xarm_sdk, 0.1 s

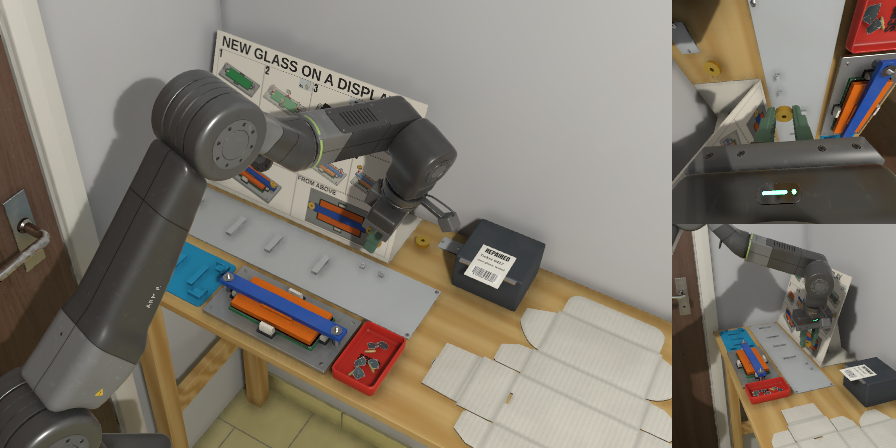R 462 -446 94, 17 25 -95, -84 53 -1, 23. Camera -493 -339 1051, 72 -3 -69, -2 -100 2
arm.set_servo_cartesian([462.2, -446.0, 93.9, -179.4, 17.8, -122.1])
arm.set_gripper_position(180)

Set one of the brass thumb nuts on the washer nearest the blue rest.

arm.set_servo_cartesian([454.7, -392.5, 97.0, -180.0, 17.3, -113.3])
arm.set_gripper_position(3)
